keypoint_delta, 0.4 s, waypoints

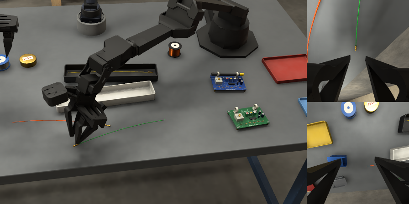R -369 653 832, -2 100 0, 99 2 12, 66. L -145 767 665, -30 90 -30, 55 -9 -83, 30. Camera 1657, 5 69 72, 100 -7 0

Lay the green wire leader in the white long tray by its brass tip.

R500500500 L500508499493501507503499493
